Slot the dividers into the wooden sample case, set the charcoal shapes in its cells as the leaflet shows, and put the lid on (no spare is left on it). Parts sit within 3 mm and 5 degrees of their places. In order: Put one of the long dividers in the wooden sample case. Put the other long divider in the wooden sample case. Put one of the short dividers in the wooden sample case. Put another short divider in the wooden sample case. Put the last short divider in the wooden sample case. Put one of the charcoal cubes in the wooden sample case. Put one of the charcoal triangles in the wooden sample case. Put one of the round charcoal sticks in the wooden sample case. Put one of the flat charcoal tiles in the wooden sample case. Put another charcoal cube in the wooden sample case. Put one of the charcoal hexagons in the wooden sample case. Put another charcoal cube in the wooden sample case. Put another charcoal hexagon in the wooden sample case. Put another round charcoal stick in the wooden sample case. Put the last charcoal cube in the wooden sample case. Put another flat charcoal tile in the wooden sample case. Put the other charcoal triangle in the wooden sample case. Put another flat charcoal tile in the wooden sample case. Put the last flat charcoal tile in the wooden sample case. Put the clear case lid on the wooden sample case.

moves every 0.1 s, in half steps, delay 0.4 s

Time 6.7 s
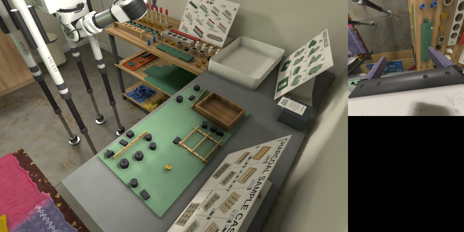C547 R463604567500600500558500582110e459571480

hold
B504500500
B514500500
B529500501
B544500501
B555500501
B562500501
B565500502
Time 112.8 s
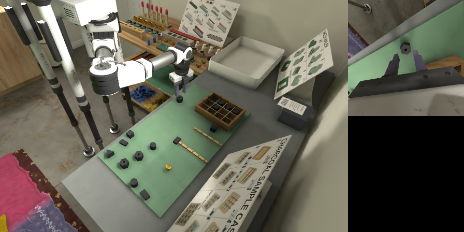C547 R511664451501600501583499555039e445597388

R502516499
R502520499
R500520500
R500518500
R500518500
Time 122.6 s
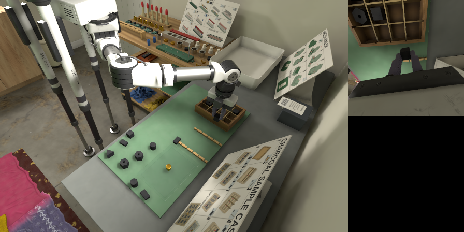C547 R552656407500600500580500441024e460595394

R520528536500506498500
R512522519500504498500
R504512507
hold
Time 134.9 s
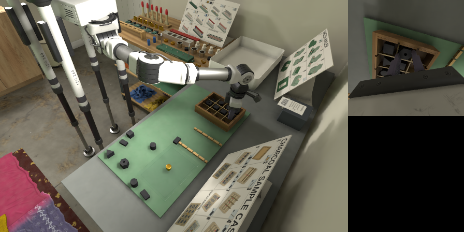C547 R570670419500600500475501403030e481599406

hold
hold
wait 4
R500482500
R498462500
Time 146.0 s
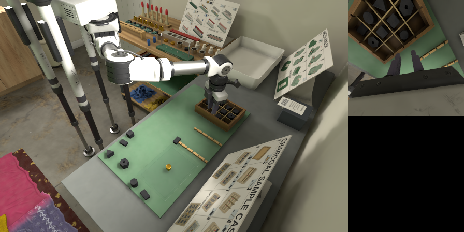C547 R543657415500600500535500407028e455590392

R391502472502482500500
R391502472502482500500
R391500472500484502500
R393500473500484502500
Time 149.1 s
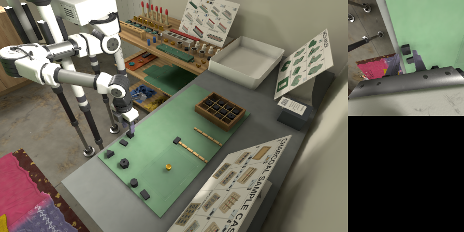C547 R455666392500600500576500435035e366594407

R500518498
R500512500
hold
hold
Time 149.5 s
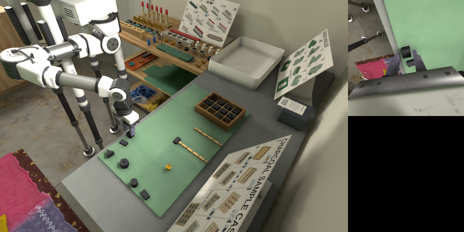C547 R455670392500600500576500435035e366596407

hold
R500500500500500502487
hold
R500500500500500500500
hold
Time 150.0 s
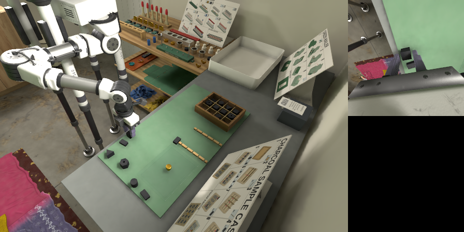C547 R455672392500600500576499435035e366597407

R500490500
R500474500
R500456500
R500440498
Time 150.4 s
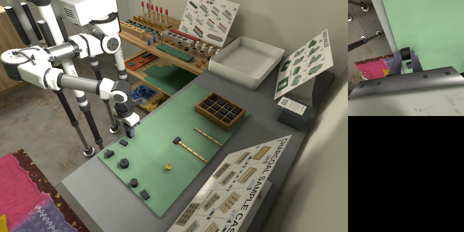C547 R455672392500600499576500435024e366597406

R513434505
R537432517
R563446529502502500500
R585466539
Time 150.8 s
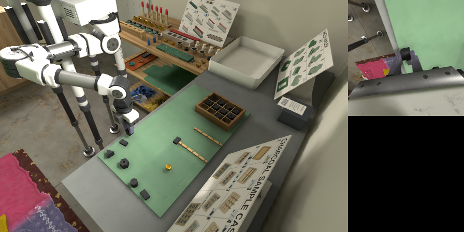C547 R455666392500600499576500435024e366594407

R596484545500502500500
R601494549500502500500
R601500549
R602502547500502498500
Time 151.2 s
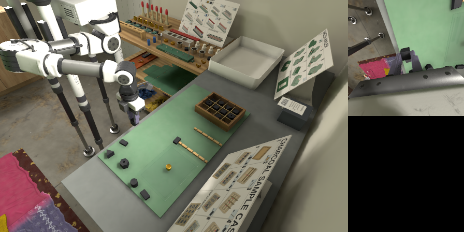C547 R463653396500600500576500435024e371587404

R601500549500502498500
R601500549
R601500549500502500500
R602500547
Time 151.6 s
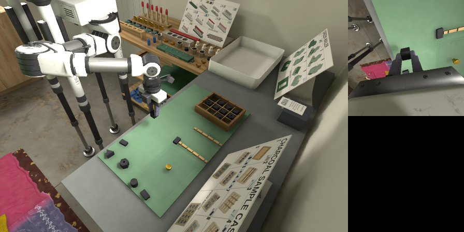C547 R484652406499600500575500434024e392584394

R601500549500502500500
R601500549500502498500
R602500547499502498500
R600504546499502498500
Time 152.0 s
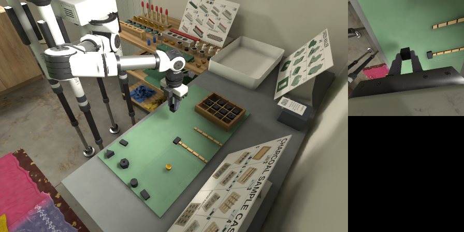C547 R504652416499600500574501433024e415583388

R591514542
R574526536500502498500
R554534525
R533534516
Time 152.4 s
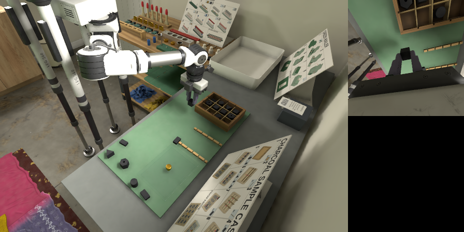C547 R525652425500600500573500431024e439583389

R519526509
hold
hold
hold
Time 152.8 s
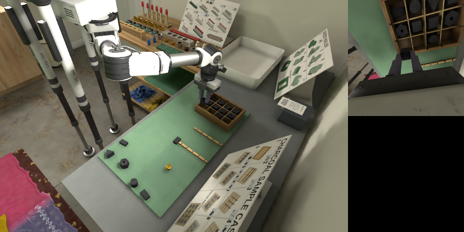C547 R539658432500600500572500431024e456587393

hold
hold
R500514500500502500500
R500528500
R500536500
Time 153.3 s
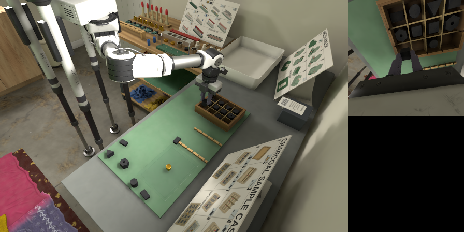C547 R540660433500600500572500431024e459589394

R500534500
R498528501
R496520501
R498514501
R500508502
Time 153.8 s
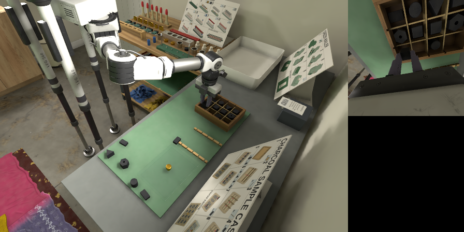C547 R541665433500600500572500430024e459591394

R500504502
hold
hold
hold
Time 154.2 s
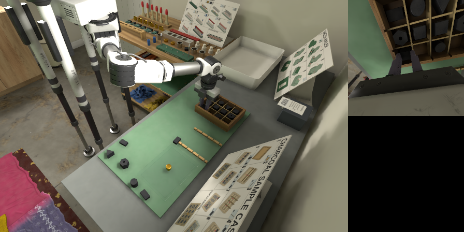C547 R540669433500600500571500430024e460593394

R500500498500500502503
hold
hold
hold
hold
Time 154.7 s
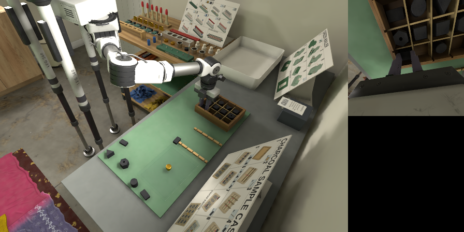C547 R540670433500600500571500430024e460593394

hold
hold
hold
hold
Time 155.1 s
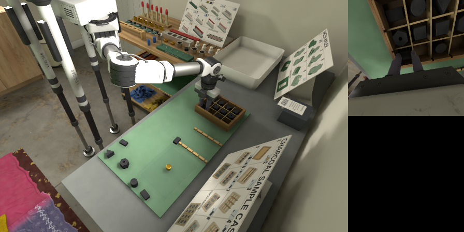C547 R540670433500600500571500430027e460593394

hold
R500484502
R496464499500502500500
R483448492500510498500
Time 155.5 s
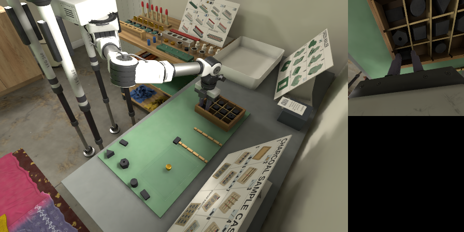C547 R540670433500600500571500430027e460593394

R465446482500520500500
R440456467500530500500
R420468454500536500500
R408484447500540500500e396482477
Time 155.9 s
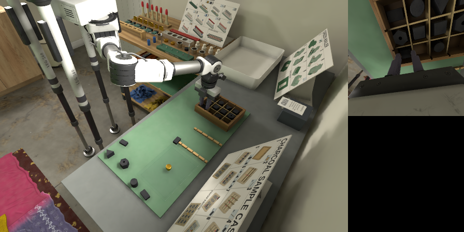C547 R540667433500600500571500430027e459591394

R404494446500540500500e391488482
R404500444500538500500e390492488
R404500444500538502500
R402500446501538502500
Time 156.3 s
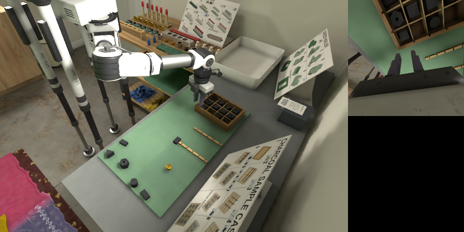C547 R529658427501600500557500418027e446585391

R404502446501540502500
R404502446500540500500
R404500446500538500500
R402498446500538500500
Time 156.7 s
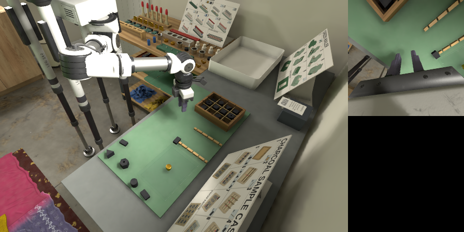C547 R510657416501600500532499405027e424582388

R404500446500538502500
R404500446500538502500
R404500446500538502500
R404502446500538500500
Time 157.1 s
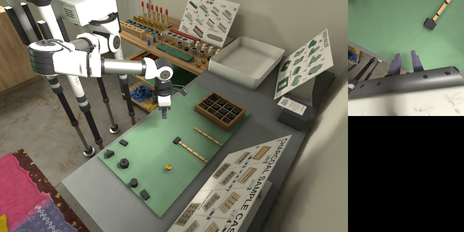C547 R490657405501600500504500400027e401580392

R408506447500538500500
R416516453500536500500
R429526461500530502500
R451532472500522502500
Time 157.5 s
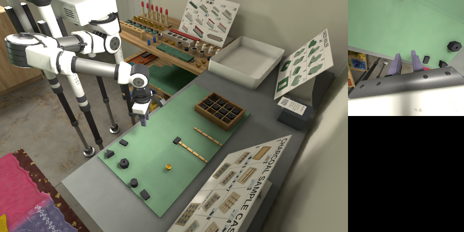C547 R470657394500600500477500403027e381579401

R469530482500516500500
R485520492500508500500
hold
hold
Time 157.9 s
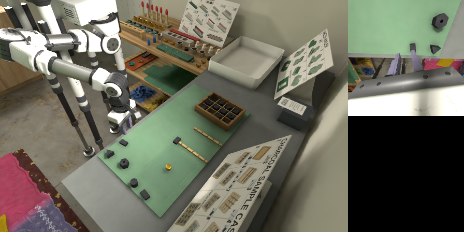C547 R453660385501600500454500411027e368580410

hold
R500516500
R500534500
R500544500
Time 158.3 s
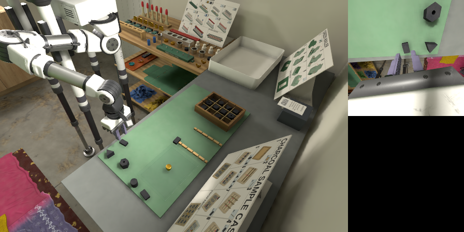C547 R449664382500600500448500415027e366582411

R500544500
R500536500
R500526500
R500514500
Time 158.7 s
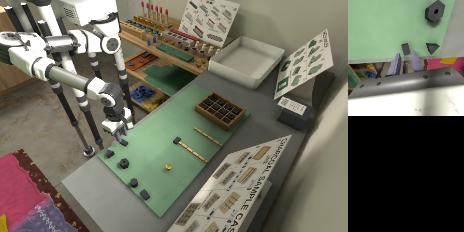C547 R449668382500600500448500415027e366583410

hold
hold
hold
R500498500500500500473
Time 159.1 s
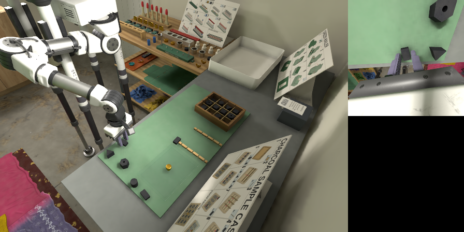C547 R449675382500600500448500415027e367587408

hold
R500500500
hold
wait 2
R500492500
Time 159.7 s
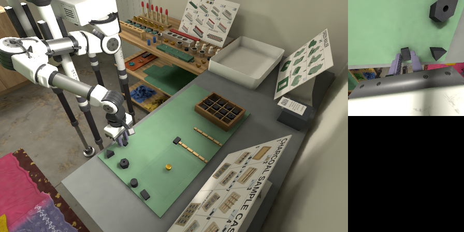C547 R449675382500600500448500415019e367587408

R500476500
R500456500
R500440500e495476513
R514432503500502500500
R537430509500504500500
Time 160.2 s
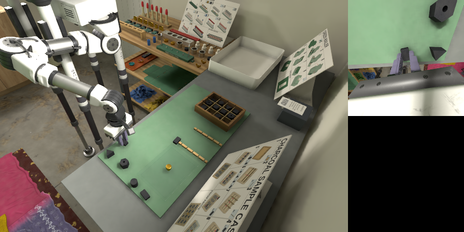C547 R449674382500600500448500415019e367587408

R566442516500504500500
R589462523500504500500
R605482527500506500500
R611494526500506500500
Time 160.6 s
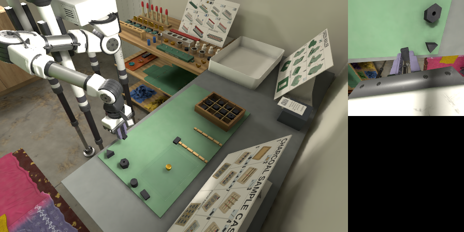C547 R451662383500600500447500415019e366582410

R612500529500506500500
R610500528500506500500
R610500528500506498500
R610500528500506498500
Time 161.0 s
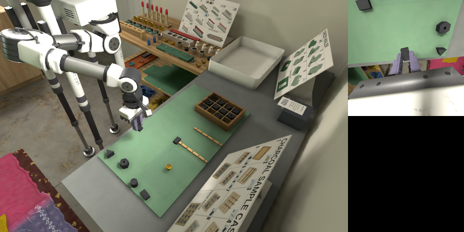C547 R469655387500600499444499417019e379577403

R610500528
R610500528500504500500
R609500528500506500500
R609500528499506498500
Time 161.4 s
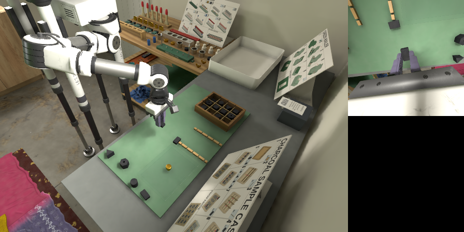C547 R492655393500600500441500420019e400576394

R609500528499506498500
R610498528500506498500
R610498528500506500500
R611500526498506500500
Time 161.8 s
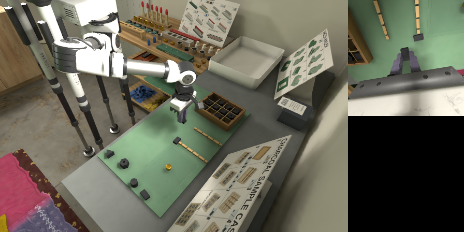C547 R514655399499600500438500422019e423578390

R609502528499506498500
R609506528499506498500
R597516523
R580530519500504500500
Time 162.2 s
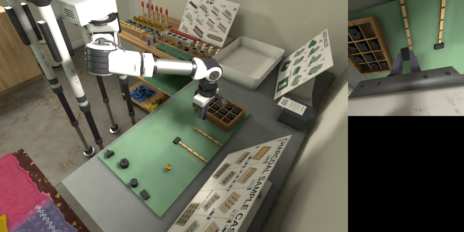C547 R536655404499600501434500425019e445581391

R556536513
R535538508500504498500
R518528502499502498500
hold
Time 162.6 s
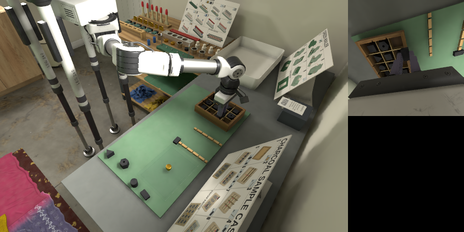C547 R557657410499600500432500427019e466585398

hold
hold
hold
R498508500
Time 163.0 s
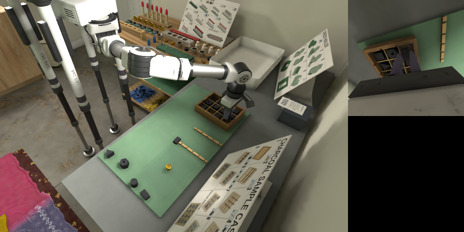C547 R564664411500600500430500428019e474591402

R498516500
R498520500
R500520500
R498520500
R498522500
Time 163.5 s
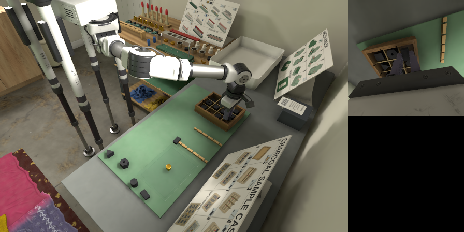C547 R564664411500600500430500428019e474591402

R498522500
R500524500
R500520500
R500516500
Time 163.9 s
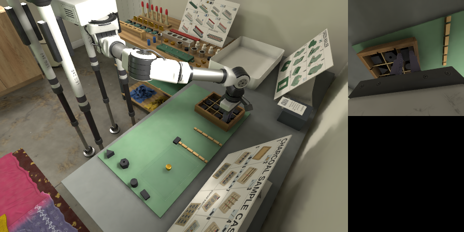C547 R563669411500600500430500428019e474593402

hold
hold
hold
R500500500500500500510
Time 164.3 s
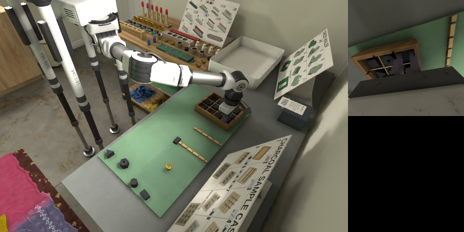C547 R563673411500600500430500428019e475595402

R500500500500500500503
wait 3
R500500500
hold
hold
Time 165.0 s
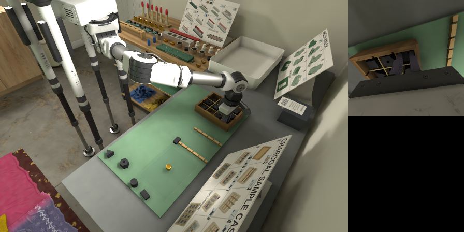C547 R563674411500600500430500428019e475596402

R500488500
R500476500
R500462500
R496454499
R483444494500504500500
R462440485500508500500
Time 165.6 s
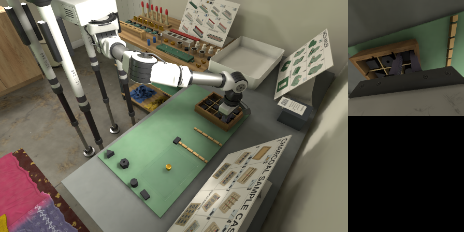C547 R563673411500600500430500428022e475595401

R432450476500512500500
R409466468502512500500
R396484463502514500500
R392496460502514500500
